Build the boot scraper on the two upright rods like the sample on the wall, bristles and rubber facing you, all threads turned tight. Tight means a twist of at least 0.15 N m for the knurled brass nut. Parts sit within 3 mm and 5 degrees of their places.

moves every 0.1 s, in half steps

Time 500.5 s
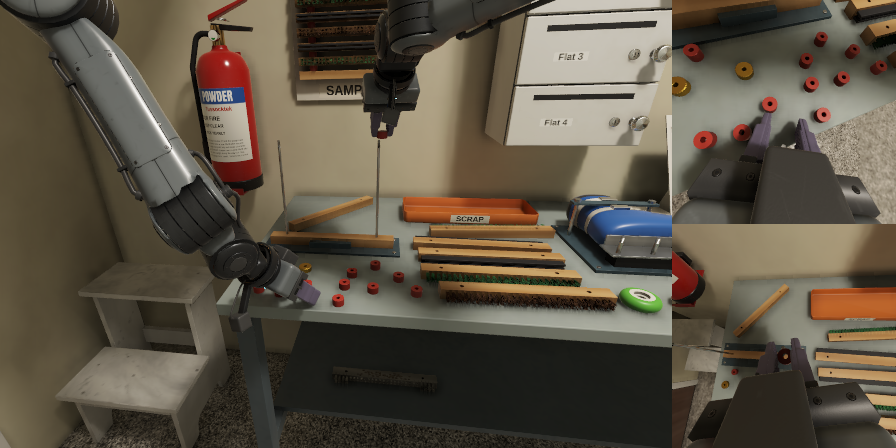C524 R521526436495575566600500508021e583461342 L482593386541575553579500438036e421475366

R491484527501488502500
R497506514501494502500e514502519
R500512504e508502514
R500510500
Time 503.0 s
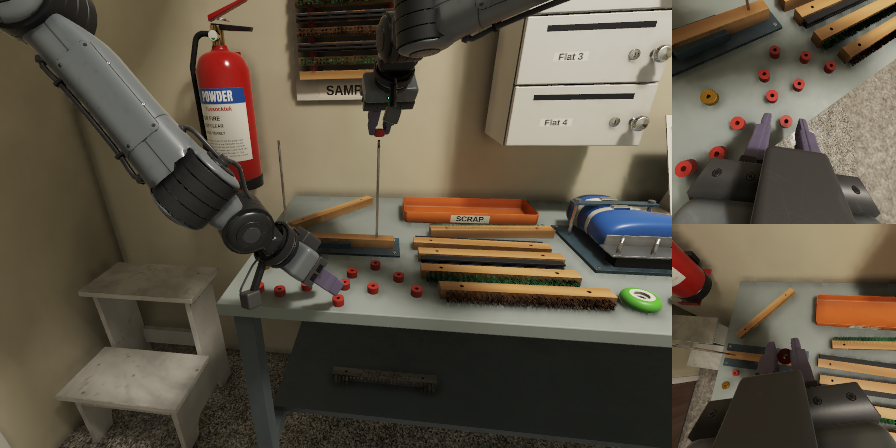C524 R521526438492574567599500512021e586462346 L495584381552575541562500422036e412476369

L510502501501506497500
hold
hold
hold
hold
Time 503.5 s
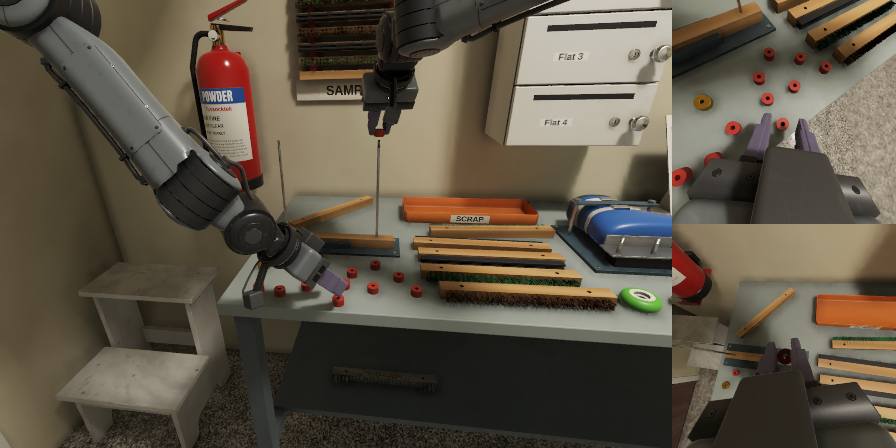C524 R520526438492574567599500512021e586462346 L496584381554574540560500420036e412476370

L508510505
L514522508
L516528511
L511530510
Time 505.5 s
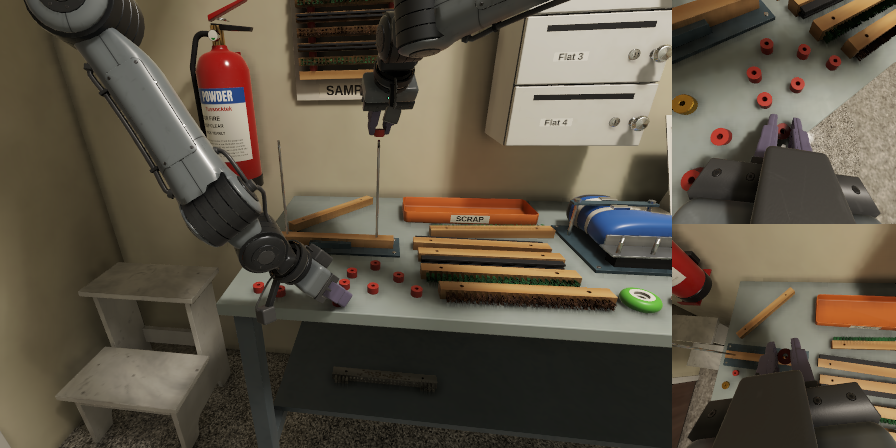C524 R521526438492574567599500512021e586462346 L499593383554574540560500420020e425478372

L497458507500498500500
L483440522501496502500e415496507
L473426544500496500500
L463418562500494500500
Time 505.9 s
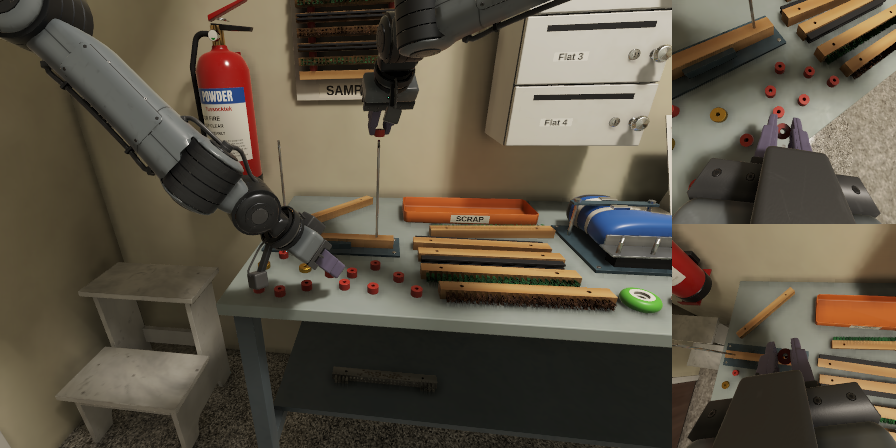C524 R520526438491574567599500512021e586462346 L495578390552575541562500422020e407477373

L458418570502492499500
L457418571502490499500
L453418573500488500500
L451416574500486500500
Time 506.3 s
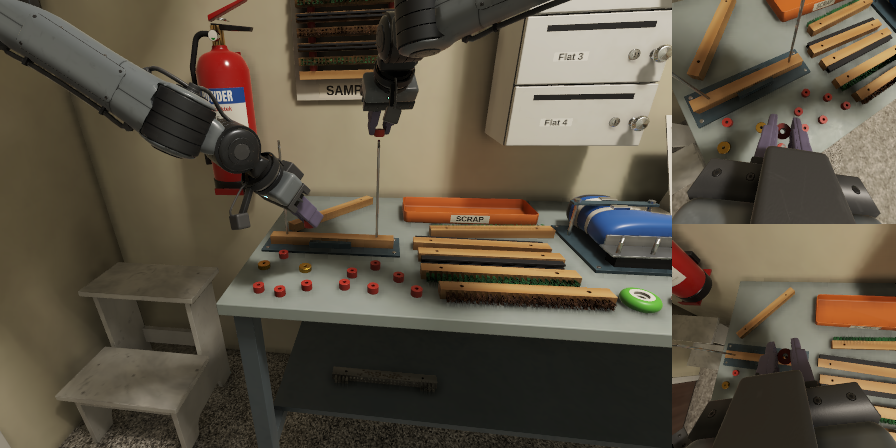C524 R520526438491574567599500512021e586462346 L485560406548575545568500427020e388472378

L450416572502484499500
L451418574500478500500e450474514
L455420576500474500500e462480514
L460424585502474499500
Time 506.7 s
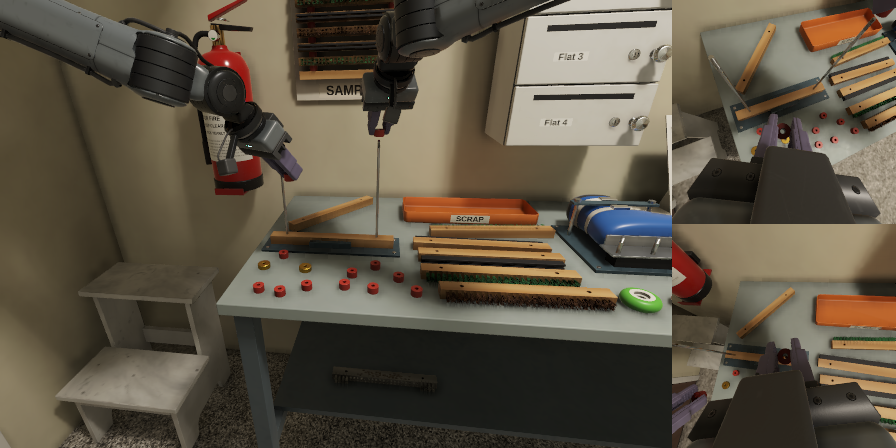C524 R520526438492574567599500512021e586462346 L475542422540575552579499439020e376466381

L464428587502472499500
L470432586503472501500
L478438579501476502500
L483452564500480500500
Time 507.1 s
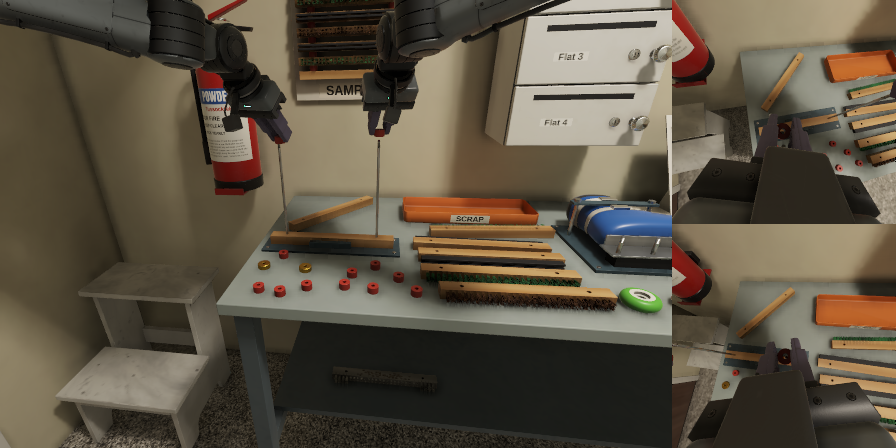C524 R521526438492574567599500512021e586462346 L469527440530575559589500455020e375465382

L487468548502484499500
L493488530503490501500
L496504516
L497510507500498500500
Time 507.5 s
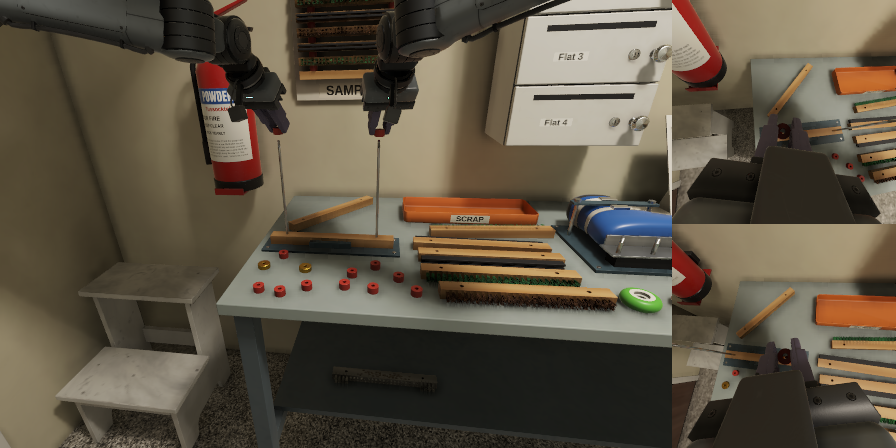C524 R521526438492574567599500512021e586462346 L467526446526574562592500461020e377467383

L498508501
hold
L502502499
hold
hold
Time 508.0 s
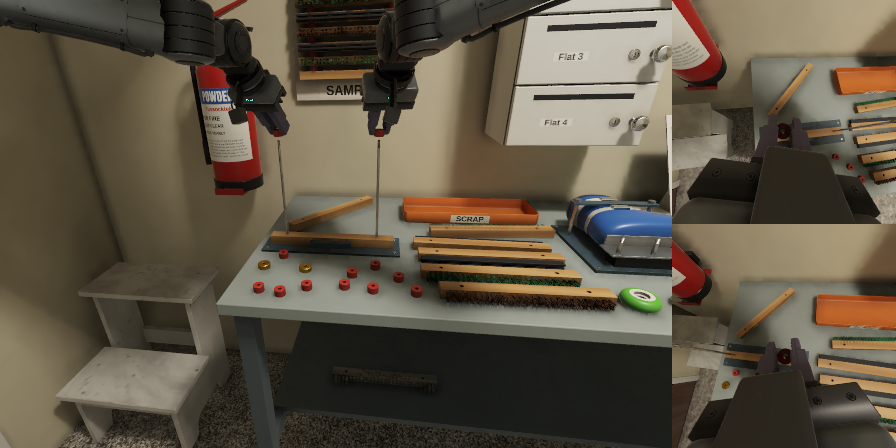C524 R520526438492574567599500512021e586462346 L467526446526574562592500461020e377467383

R500504500 L499502498
R500506500 L500504496
R498506501 L500506496
R500508500 L499508498
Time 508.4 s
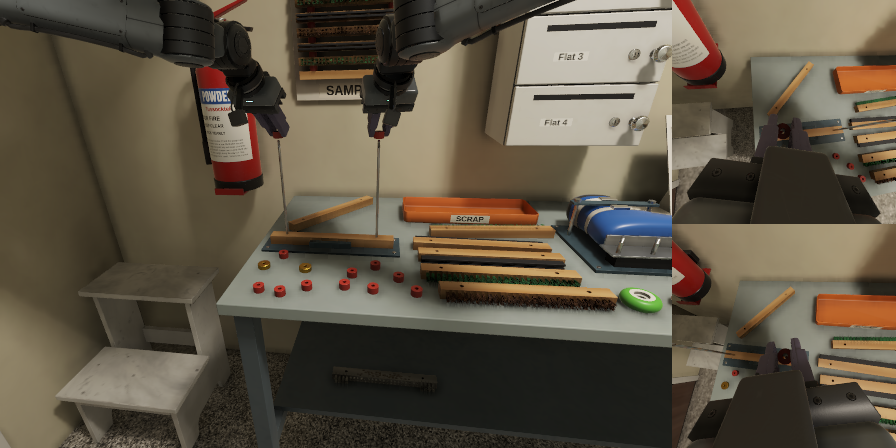C524 R520528439492574567599500512021e586462346 L467527445526575561592500461020e377467383

R500512500 L500512500
R500516500 L500516500
R501516497504500500500 L499516498505500497500
R501514495510500501500 L498514497510500497500
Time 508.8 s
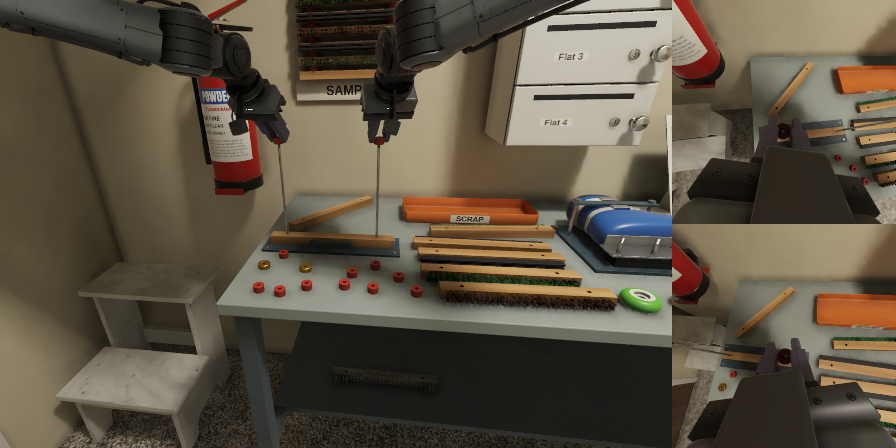C524 R520531438492572568599500512021e585462346 L467531445527572563592500461020e376467383

R500514496508500502500 L500516496508500498500
R501520497 L500522496
R500534500493500500500 L499534498494500501500e504506514
R500548500487500498500 L500548500489500505500
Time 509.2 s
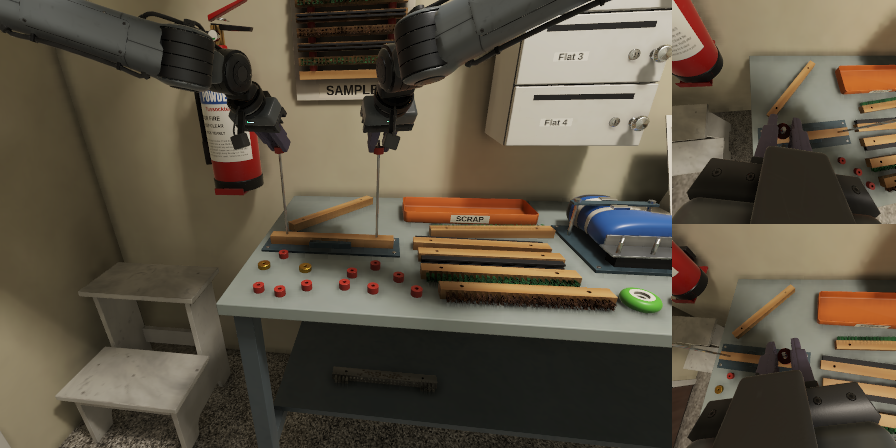C524 R520537439491573568599500512021e585463347 L467537445527572564592500462020e377467384

R499568503 L501570502
R500588500497500499500 L501588502496500500500
R500606500 L500604500
R500614500 L500614500
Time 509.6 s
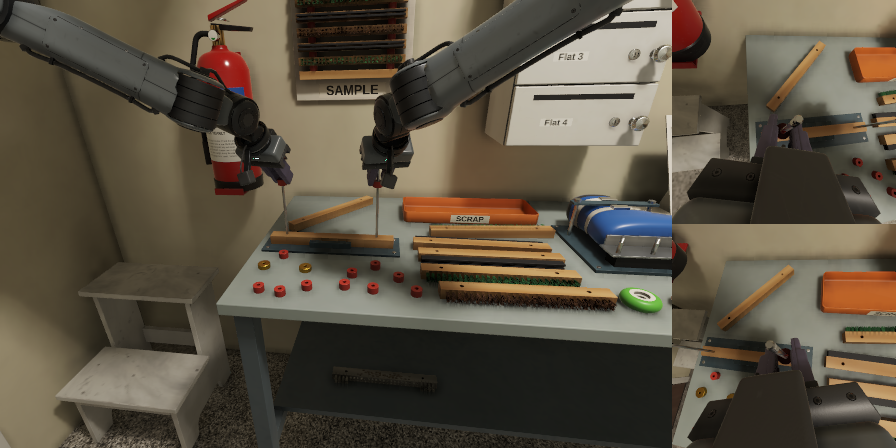C524 R520558439492574567599500512021e579468351 L467557445526574562592500462020e382471386

R500616500 L501616497e551526514
R500612500 L499610498e554526516
R502594499 L500592500e552524513
R501574497 L500576500
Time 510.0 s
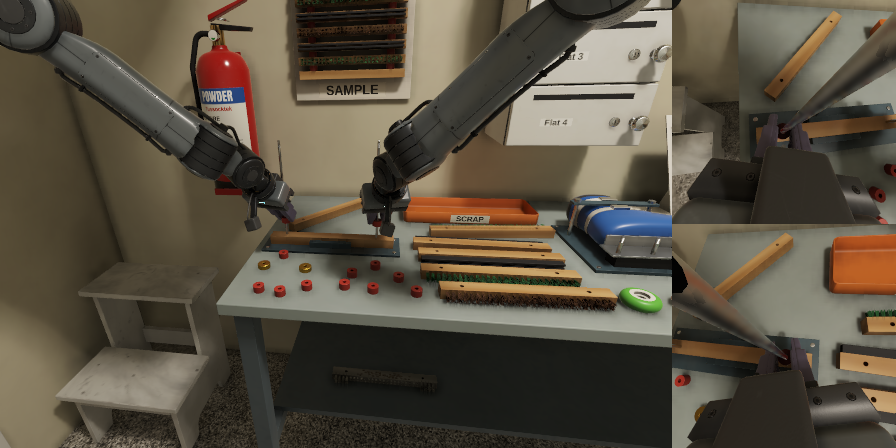C524 R520580439491574567599500512021e569475357 L467580445526574562592500462020e394477389

R501552497 L499552498
R502532499499500498515 L499532498500500500516
R502516499 L500516500
hold
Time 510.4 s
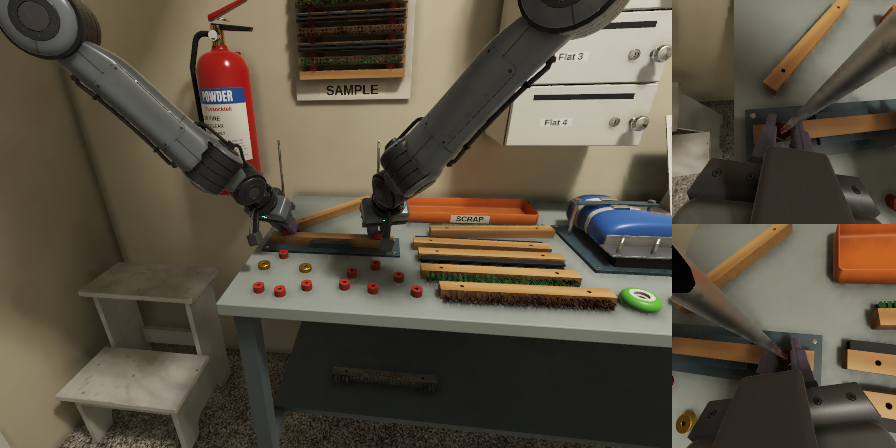C524 R520586439492574567599500512021e564477361 L467586445526574562592499462030e400479390

hold
hold
hold
hold
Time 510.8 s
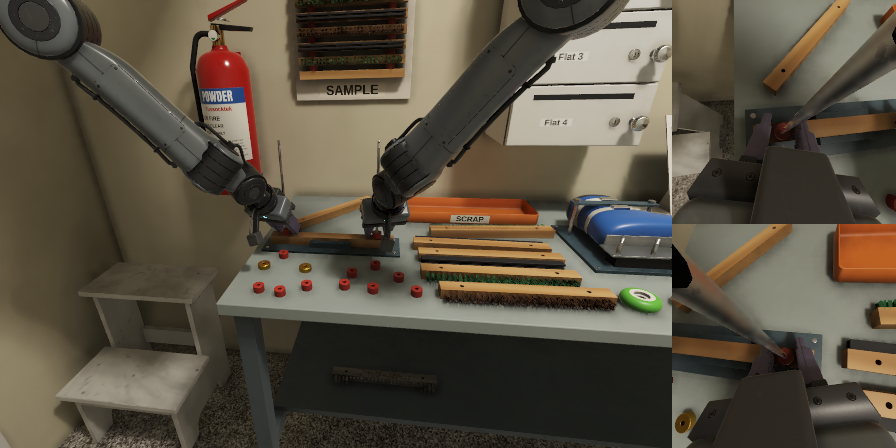C524 R520586439492574567599500512036e564477361 L467586445526574562592499462036e400479390

hold
hold
hold
R503490482 L491490482
R508480460498498501513 L482478459
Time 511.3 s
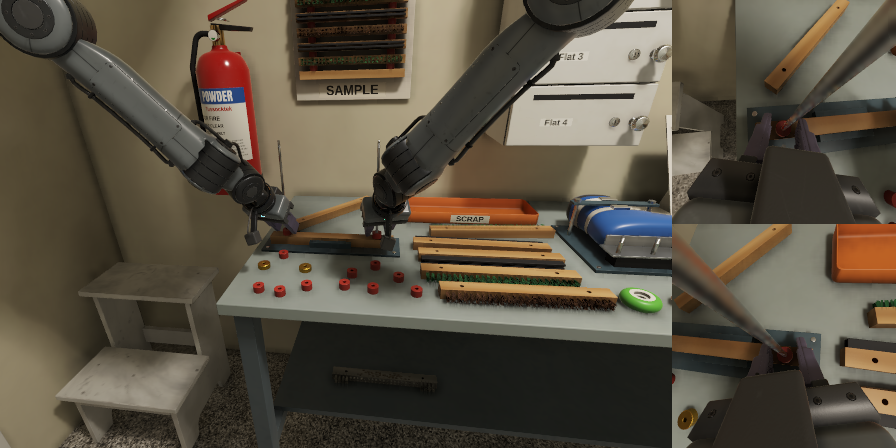C524 R521585436492574566599500512036e564477360 L466584443526574562592500462036e399478389

R520470434493490500500e559470466 L470468432499502503500
R541462426489480497500e591454468 L461460416
R566462427480466494500e621438483 L447468417
R583466428471454487500e635424507 L436484426502500499500
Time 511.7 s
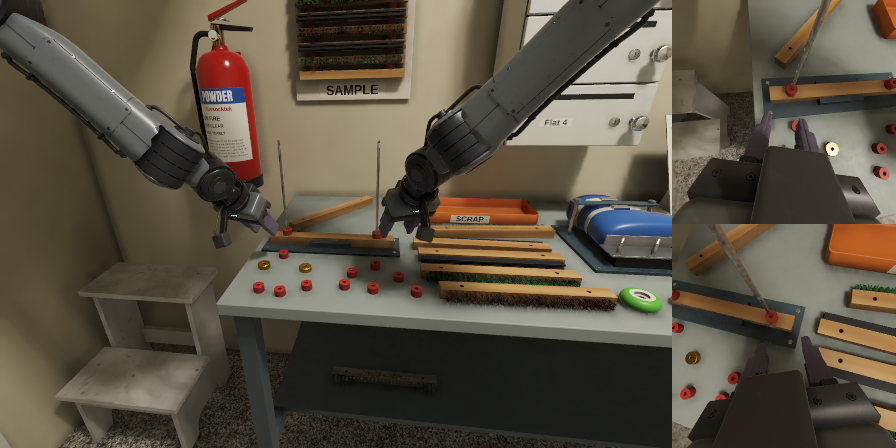C524 R531577420483582554595499532049e583467353 L455578425526575561592501461036e388472380

R598466438468450482500 L445494449
R604468444466448479500 L461500467
R611472451468446475500 L481502484500498500500
R618474459472444473500 L493500497
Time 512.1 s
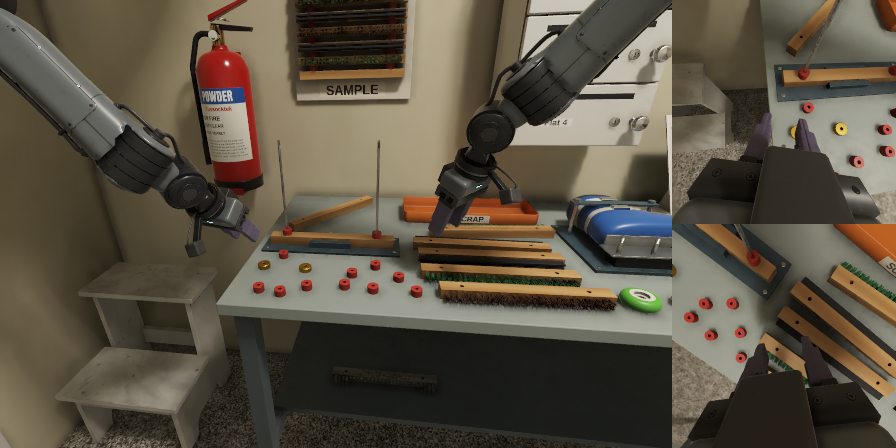C524 R554570408483595525575496567049e608449360 L448577419526574562592500461036e382468377

R621474461474438473500
R620472462478434476500
R613474462482436478500
R604478463486440481500
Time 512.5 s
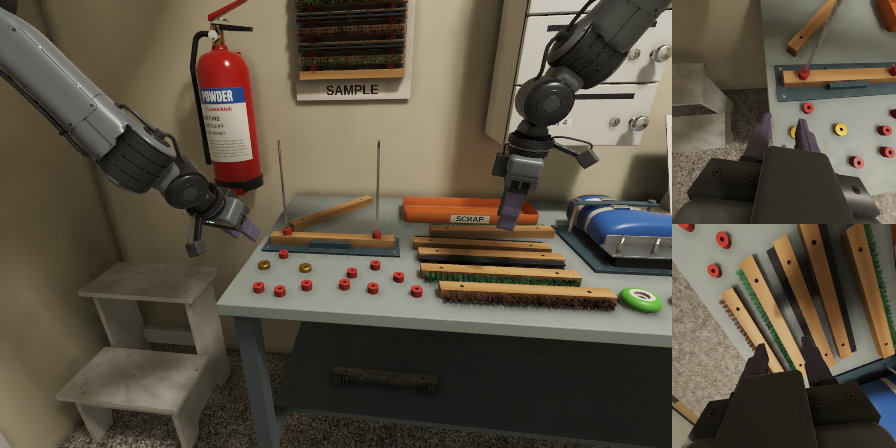C524 R580564399494600505534498594049e620434367 L449577419526574562592500461036e382468376

R580490470491454485500
R554504481494468490500
R526516489497482495500
R511518498
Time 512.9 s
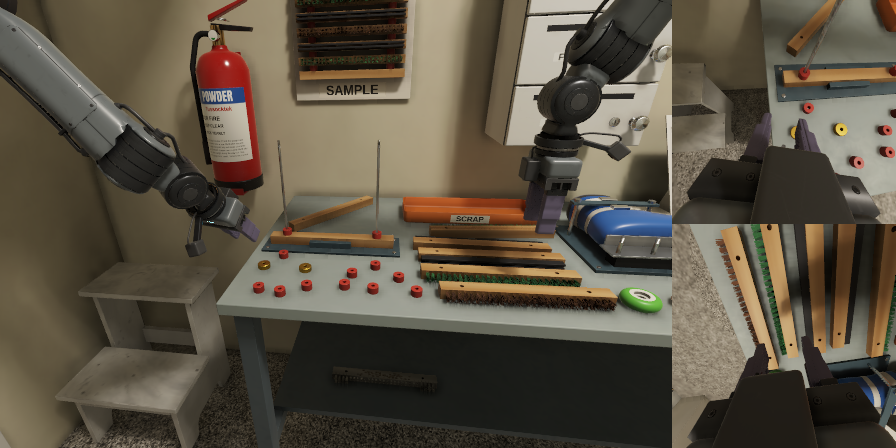C524 R590565395500600500513500599049e622430369 L448577419526574562592500461036e382468376

R503514501
R500510500
R500504500
hold
hold
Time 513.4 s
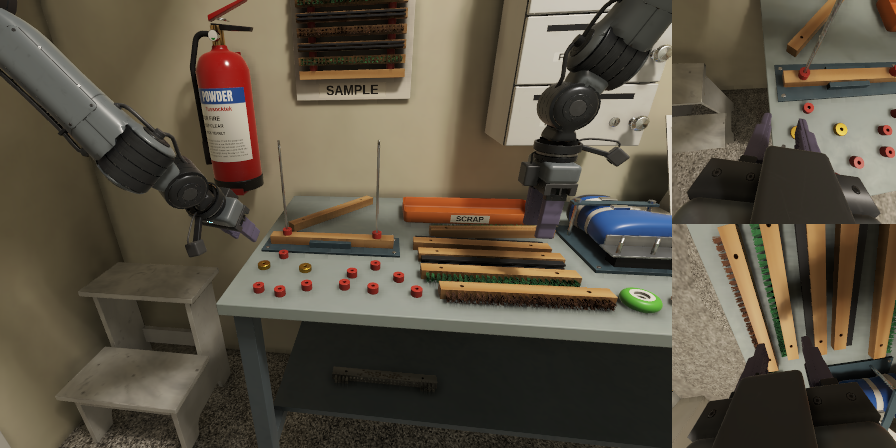C524 R590567395500600500514500599049e621432369 L448577419525574562592500461036e382468376

R489512502
R476528503
R458546504
R448558506
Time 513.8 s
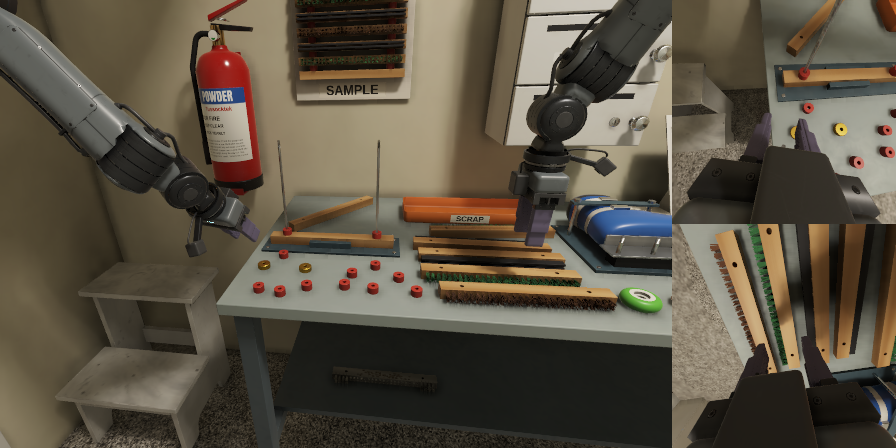C524 R585573396500600500514500599049e618438368 L449577419525574562592500461036e382468376

R440568506499500498500
R443572507
R459566506
R480556503
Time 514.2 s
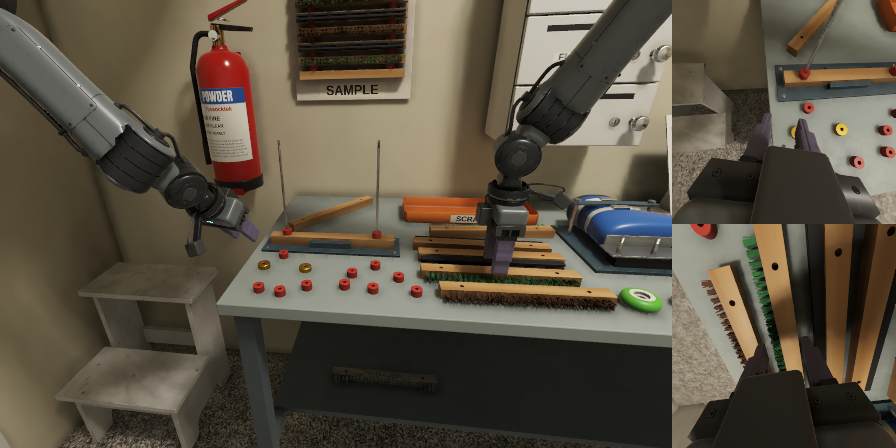C524 R574588397500600500514500599049e607454369 L448577419525574562592501461036e382468376

R496542500
R500530500
R500516500
hold
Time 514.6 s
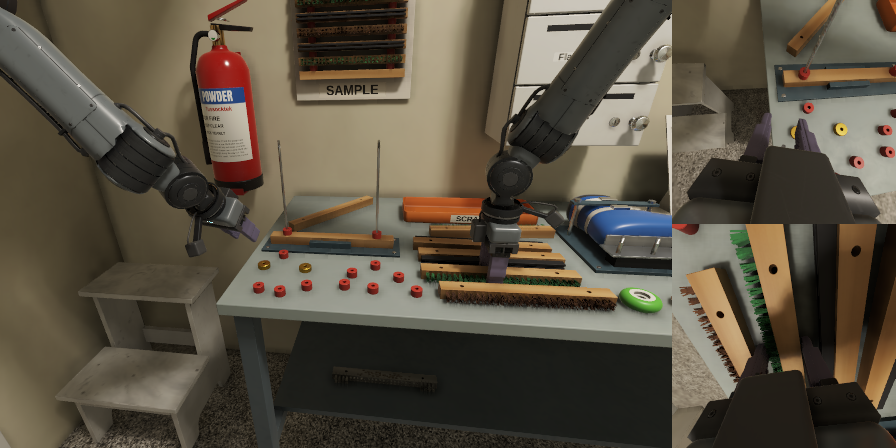C524 R573595397500600500514500599049e602459370 L448577419525574562592500461036e382468376

hold
R500500500500500500480
R500500500
hold
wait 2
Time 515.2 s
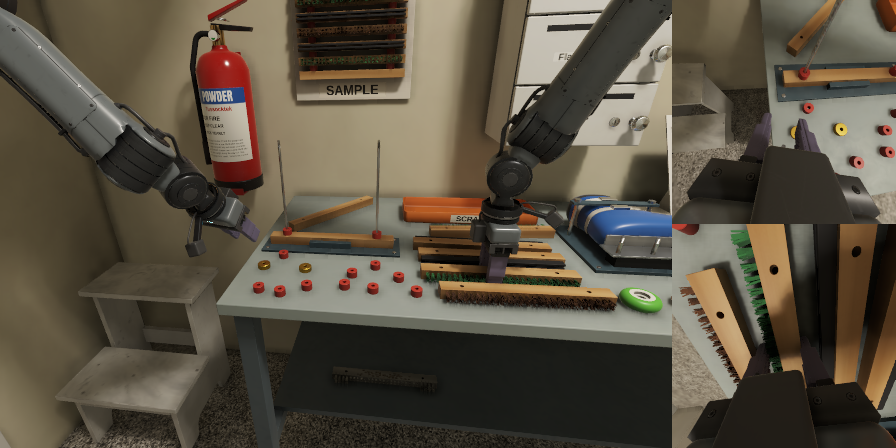C524 R573595397500600500514500599044e602459370 L448577419526574562592500461036e382468376

hold
hold
hold
R500478500
R496452500
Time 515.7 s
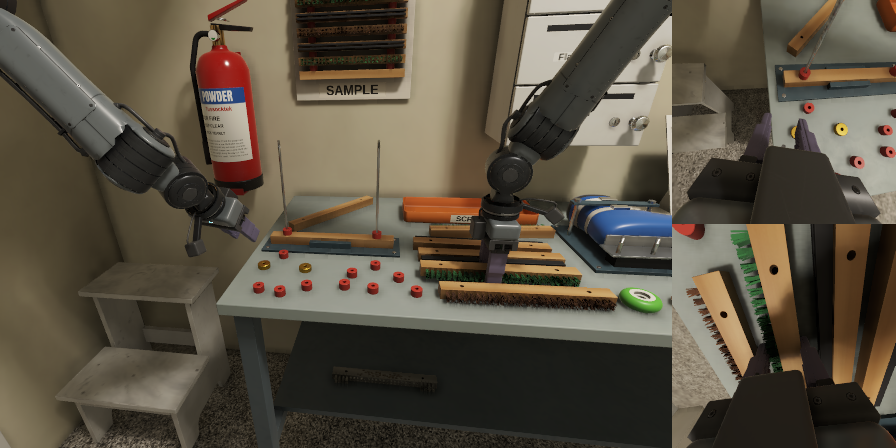C524 R573592398500600500514500599043e603458370 L448577419525574562592500461036e382468376

R478430506503500498500
R450418514506502499500
R421420520511502498500e517480497
R405428525512500497500
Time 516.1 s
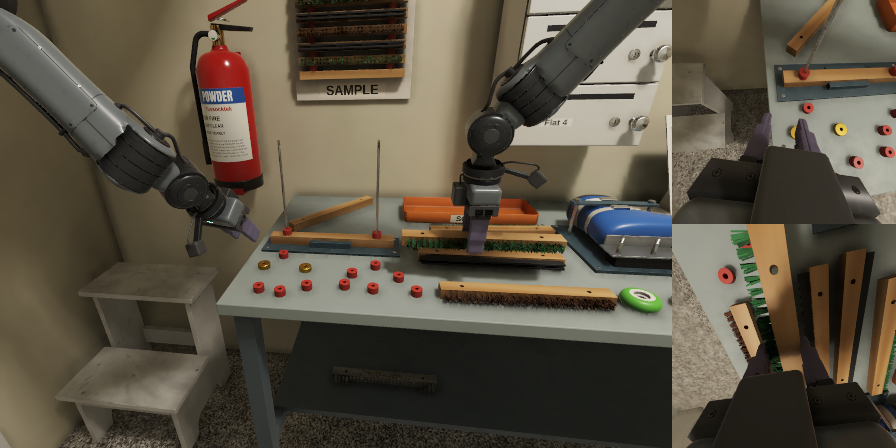C524 R560575401502600506515494599043e609451368 L449577419526574562592500461036e382468376

R397432527510500497500
R396432526510502497500
R397430527508502498500
R399430526506502499500
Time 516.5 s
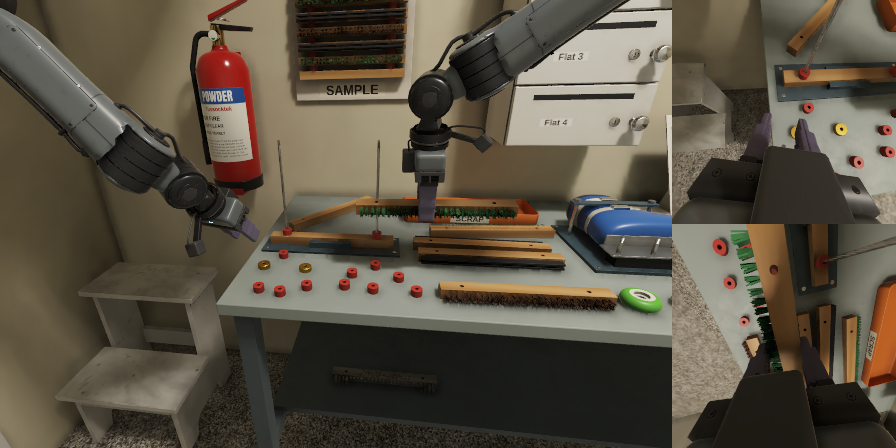C524 R538559407505599512515488598043e605455368 L448577419525574562592500461036e382468376

R400428528506502499500
R403426529
R403426533501500502500
R405430539499500503500
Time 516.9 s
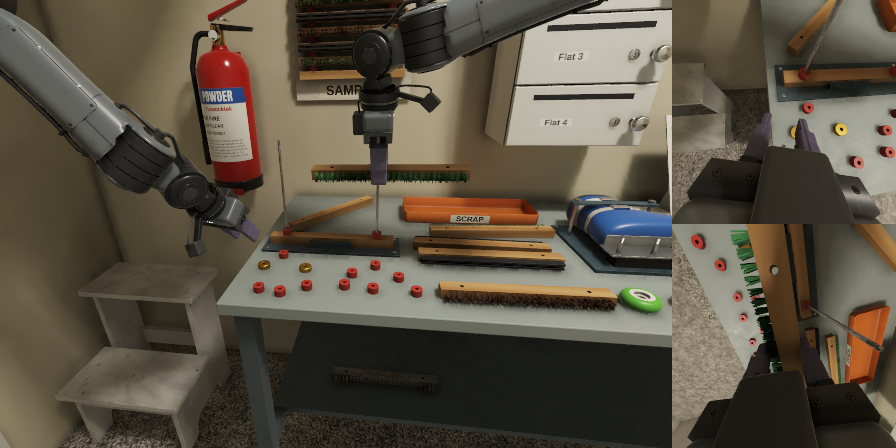C524 R516543414504599514516486598043e597464376 L449577419525574562592500461036e382468376

R407434552495500503500
R412438563490498503500
R420444568488498503500
R428450574488498503500
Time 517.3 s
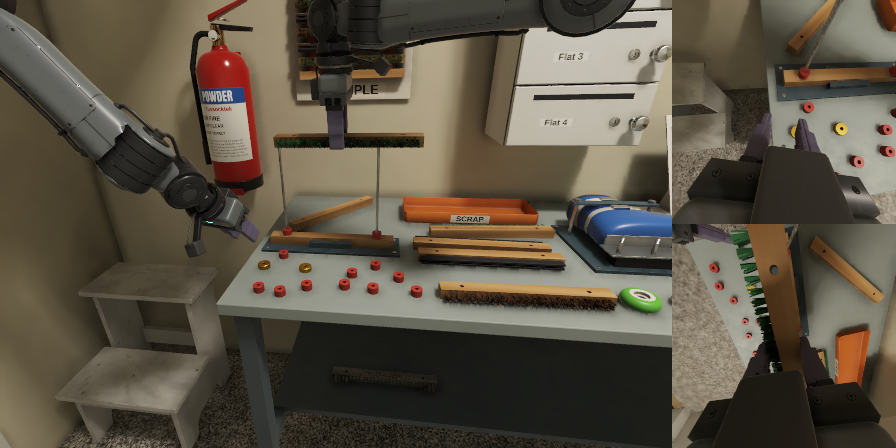C524 R498530428502600506515494599043e575476374 L448577419525574562592500461036e382468376

R445462567489498502500
R459474551492498502500e427518526
R477492531495498503500e458510519
R489506516e478504506
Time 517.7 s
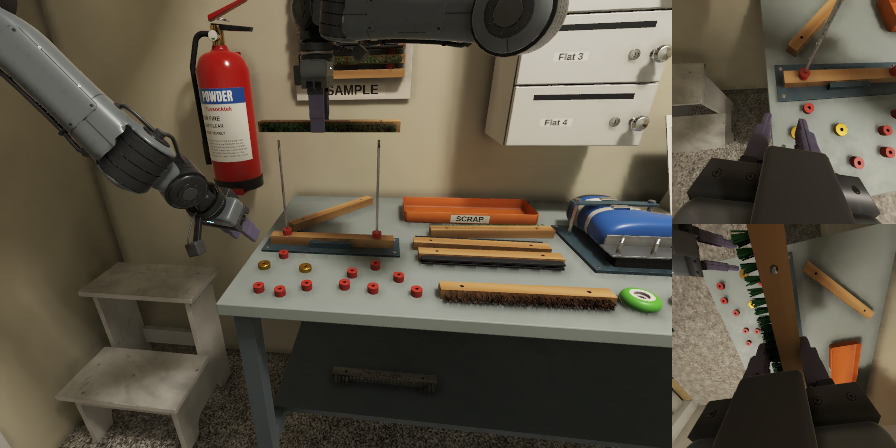C524 R490526438500600500514500599043e557481378 L448577420525574562592500461036e382468376

R496512505
R498508501
R500504500
R500502500
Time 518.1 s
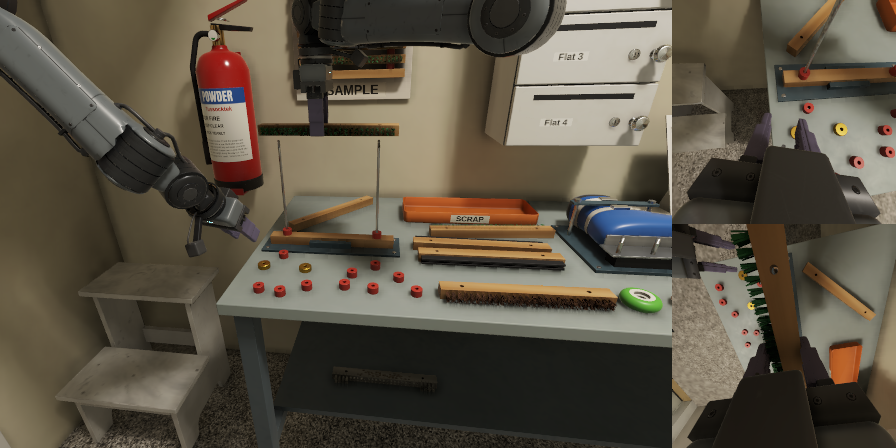C524 R489528438500600500514500599043e557482378 L448577419526574562592500461036e382468376

hold
hold
R500506500
R500514500
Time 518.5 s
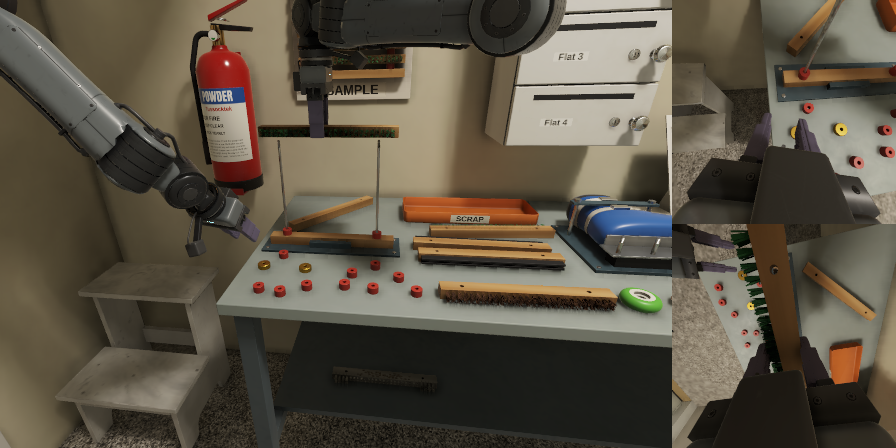C524 R489529438500600500514500599043e556482378 L448577419526574562592500461036e382468376

R500516500
R500516500
R501512502495500503500
R502510503493500507500
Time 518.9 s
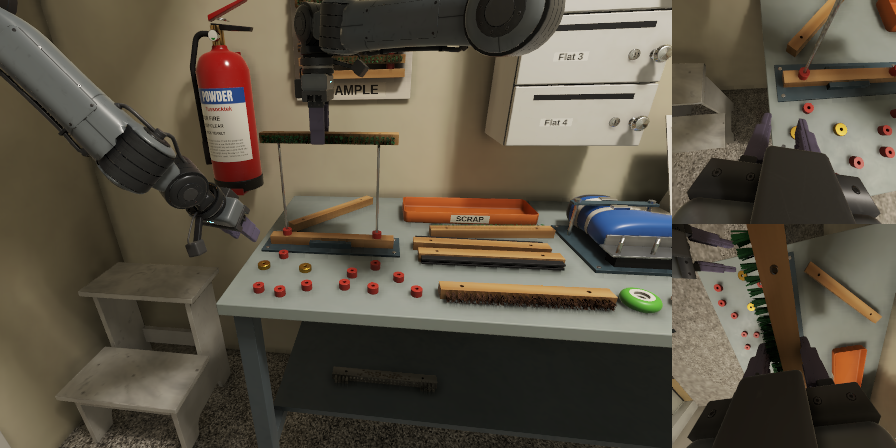C524 R489532438498600498514503599043e555482376 L448577419526574562592500461036e382468376

R501512502
R501514502
R502514503
R502512503
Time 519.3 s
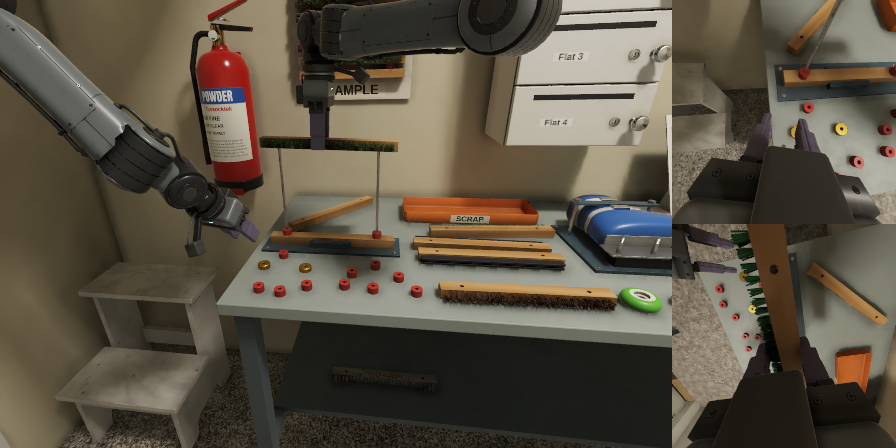C524 R489535438497600497514504599043e552482373 L448577419525574562592500461036e382468376

R502508503500500500500
hold
hold
R502500503
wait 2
R501518502504500495500
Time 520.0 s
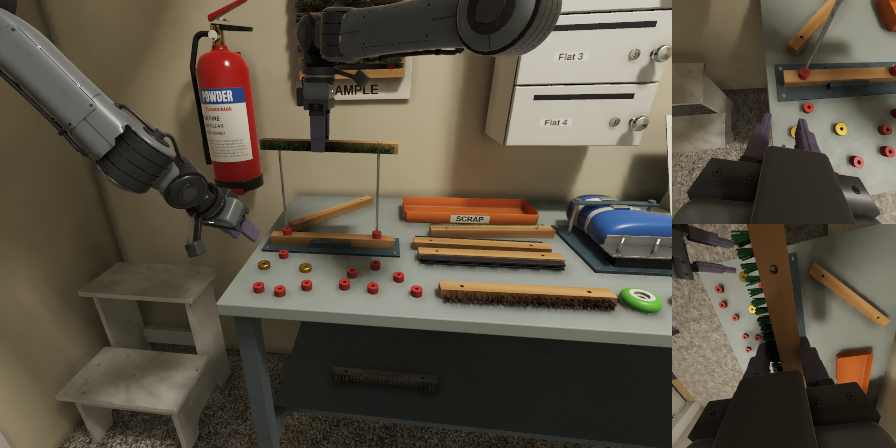C524 R489536438496600496514504599043e551482373 L448577419525574562592500461036e382468376

R500540500507500493500
R500562500
R499578498502500499500
R499594498
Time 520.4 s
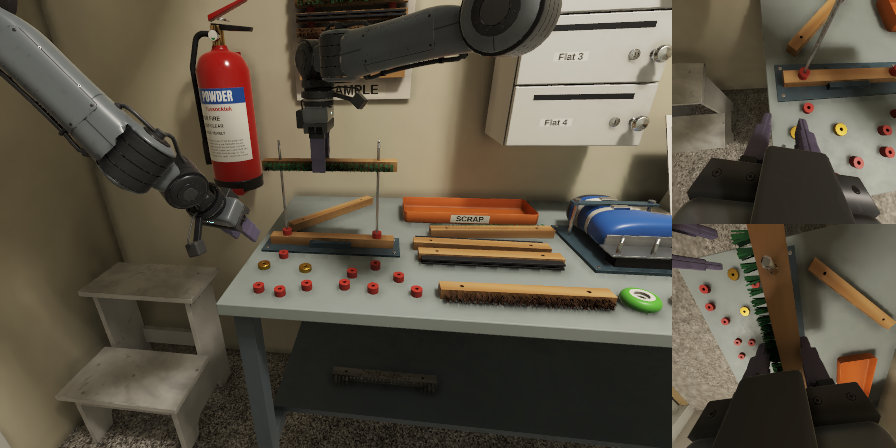C524 R489549438500600500514500599044e552482375 L448577419525574562592500461036e382468376

R500604500
R500608500
R500602500
R500584500
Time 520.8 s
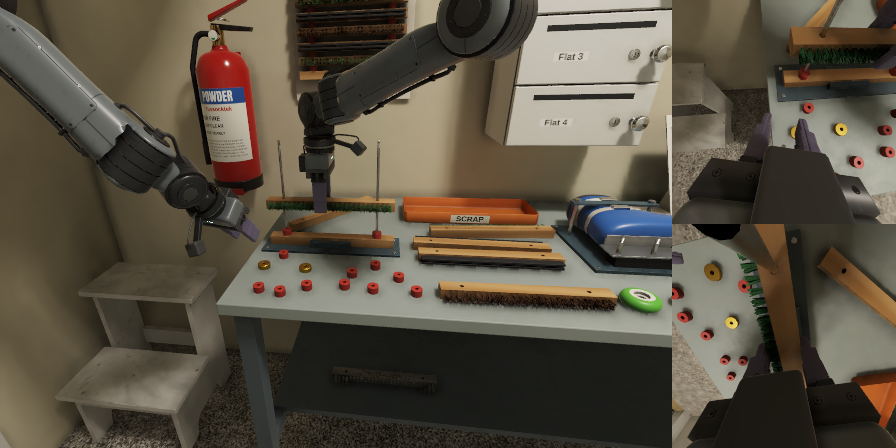C524 R489573438500600500514500599043e545482377 L448577419525574562592500461036e382468376

R500566500
R500546500
R500528500500500500514
R503512501
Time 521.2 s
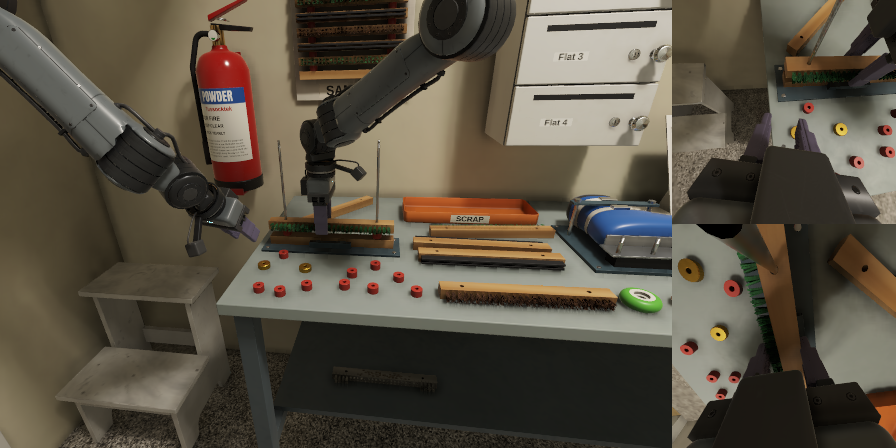C524 R489584438500600500514500599043e541482380 L448577419525574562592500461036e382468376

hold
R500500500
hold
hold
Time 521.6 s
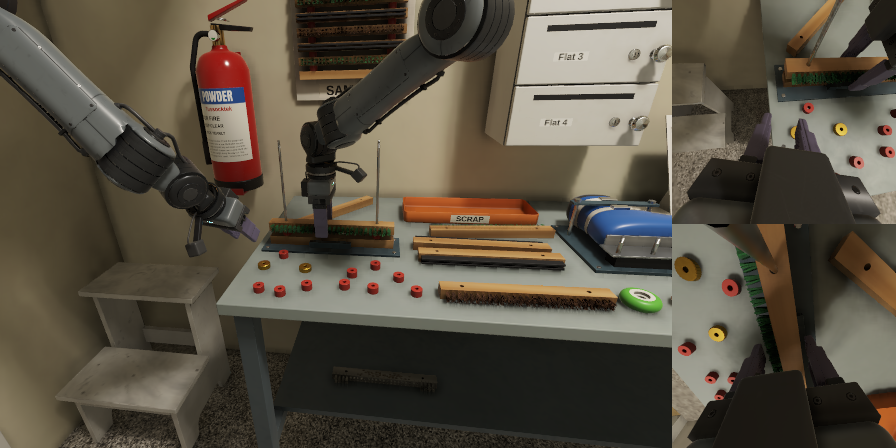C524 R489585438500600500514500599057e541482381 L448577419526574562592500461036e382468376

hold
R500478500 L511502484
R500456496503504501478 L526506466
R500450477507516503500 L542514442
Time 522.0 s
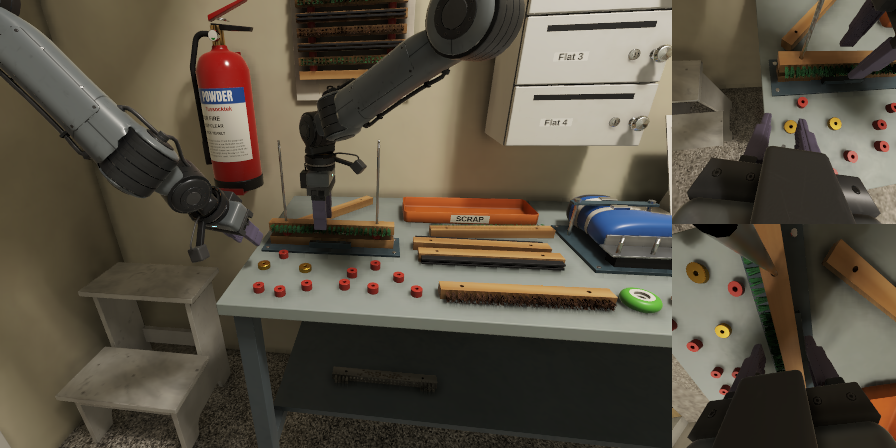C524 R489578437499600502517499599057e544482378 L452578414526574562592500461036e385469374

R498452459514532508500e533492435 L551518427502498499500
R500458442521548511500 L557522416
R504468430526560512500 L556522415e581514464
R516478427528566516500 L545516432
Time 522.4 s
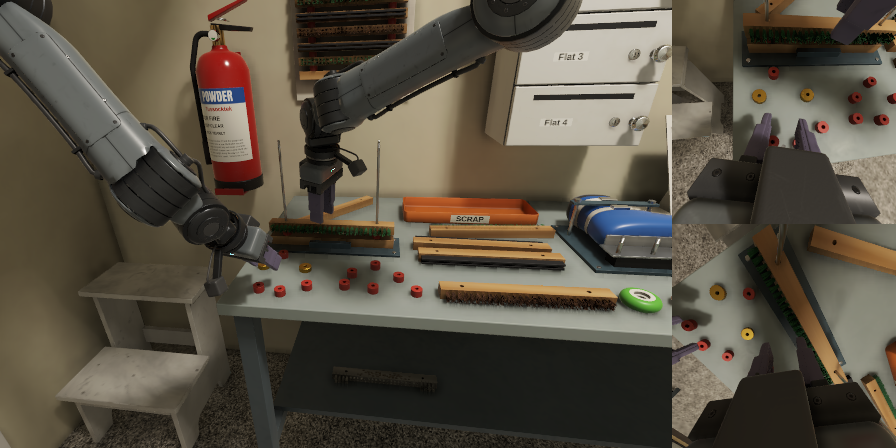C524 R489570424494598519553487584035e552480363 L464583397526574563593500462036e401472366

R530488430529566520500 L533510450
R551510438529562524500 L521506466498502501500
R569530448529560529500 L514504480
R581544467531556532500 L508504490
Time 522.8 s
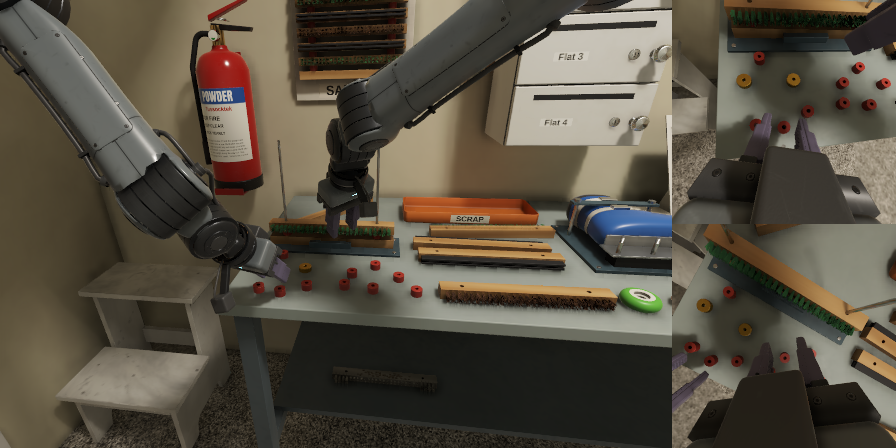C524 R502573412491590543588487546035e559471343 L468584390526574562592500461036e409472363

R581548483531550532500 L505502492
R567544494527540528500
R549536503521532520500
R531526509517522513500
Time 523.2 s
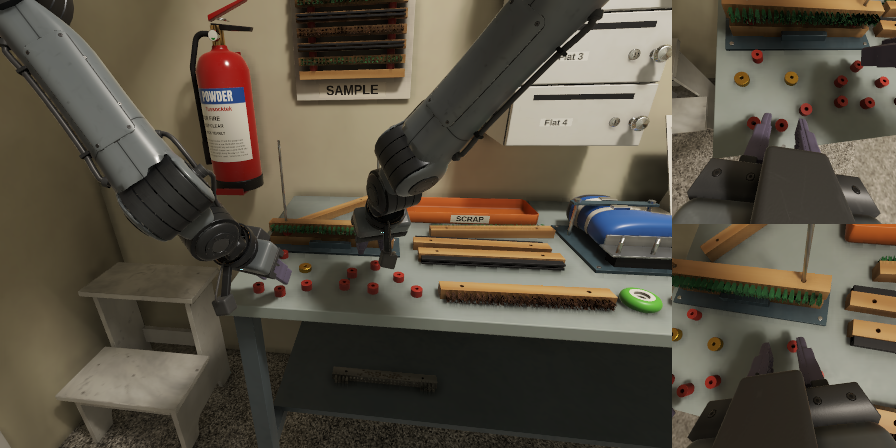C524 R515582410491578562598498518035e560469339 L468584389526574562592500461036e410472362

R520516506511514507500
R512508504505508504500
R505506501503504501500
hold
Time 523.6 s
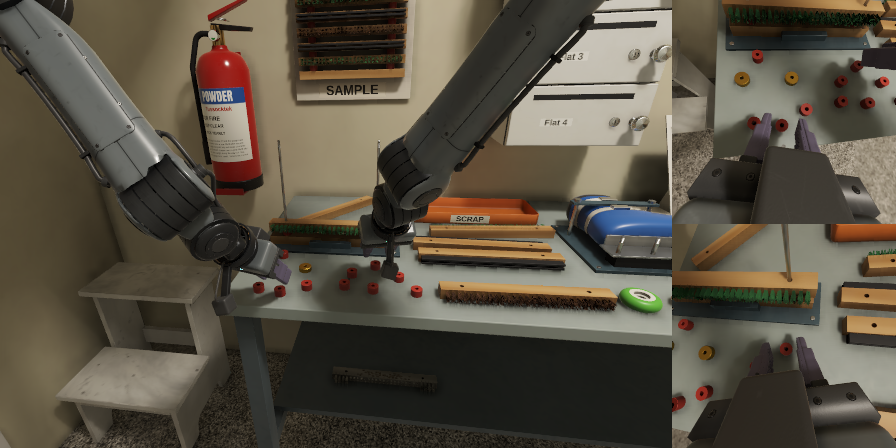C524 R518584411492574566599500512035e557470340 L469584389526574562592500461036e410472362

R500500500500500500500 L500500500
hold
hold
R498512508 L502512508
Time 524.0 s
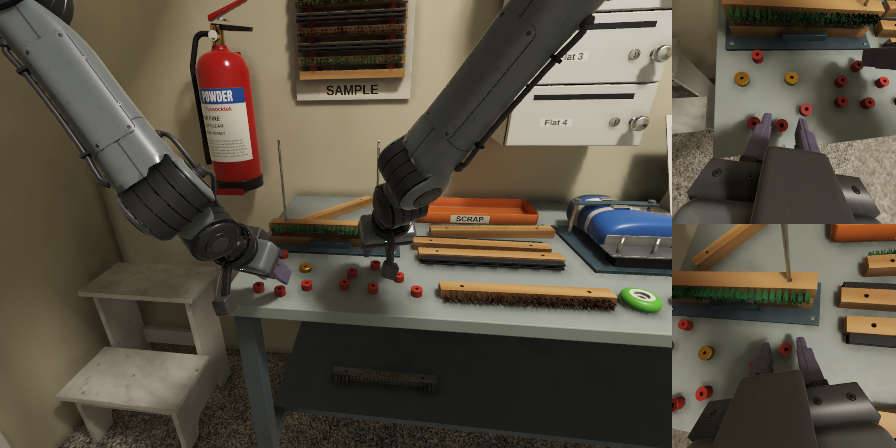C524 R518585411492575566599500512035e557470340 L469585389526574562592500461036e410472362

R497524518 L507524515
R497528523 L509528518
R499528514 L506530513
R497526507 L503526505
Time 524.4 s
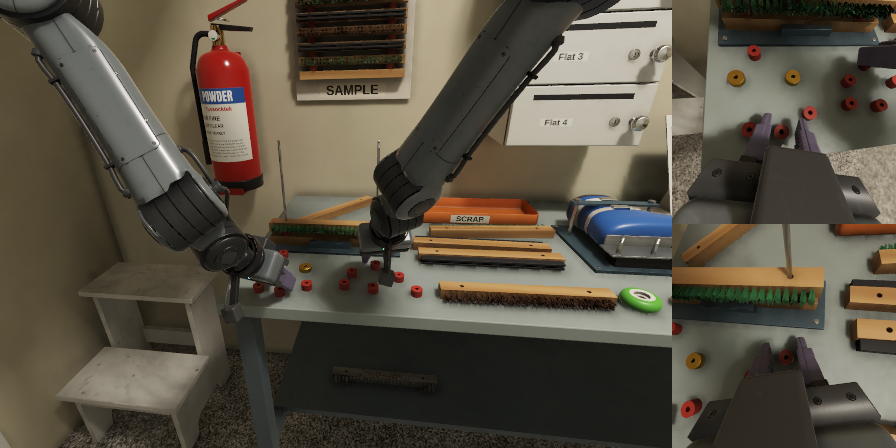C524 R517591415492574566599500512035e553473345 L470591393526574562592500461036e417474365

R498522501 L500520504
R499512503 L500512500
hold
hold
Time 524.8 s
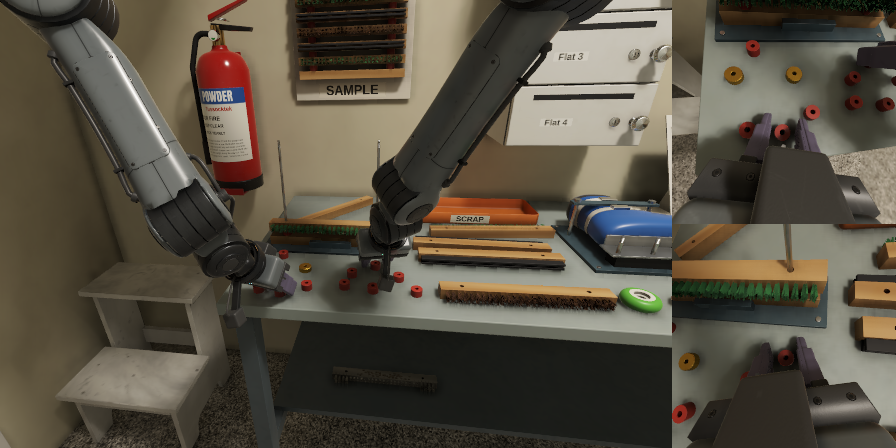C524 R517593415492574566599500512035e552474348 L470593393526574562592500461036e421475366

R499500498500500500477 L500500500500500500476
hold
hold
hold
hold
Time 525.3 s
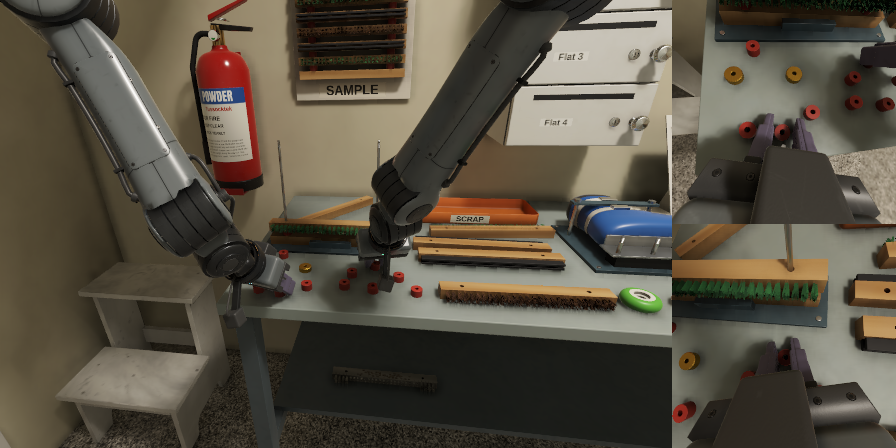C524 R517593415492574566599500512020e551474348 L470593393526574562592500461022e422475366

hold
hold
hold
R500500500500500500490
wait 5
R501480502 L499480503
